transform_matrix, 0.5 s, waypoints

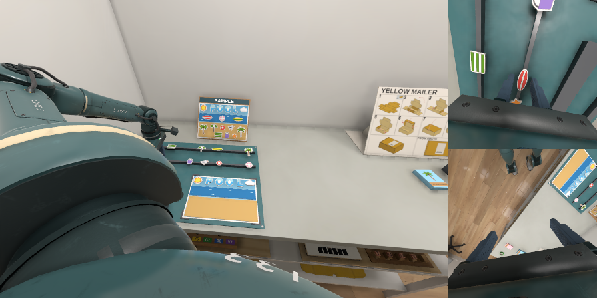R 408 -85 505, 0 0 -100, 0 100 0, 110. L 261 619 30, 0 0 -100, -77 -64 0, 34. Base. Head 45 42. Camera 89 59 548, 52 52 -67, 71 -71 0
right matrix: -1.000 0.000 0.000 0.408 0.000 1.000 0.000 -0.085 0.000 0.000 -1.000 0.505; gripper: 0.110
left matrix: 0.642 -0.767 -0.002 0.261 -0.767 -0.642 -0.004 0.619 0.002 0.004 -1.000 0.030; gripper: 0.034
base: 0.000 0.000 0.000
head: 0.785 0.735

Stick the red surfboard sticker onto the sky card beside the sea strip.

left matrix: 0.643 -0.766 -0.001 0.261 -0.766 -0.643 -0.002 0.619 0.001 0.002 -1.000 0.027; gripper: 0.017
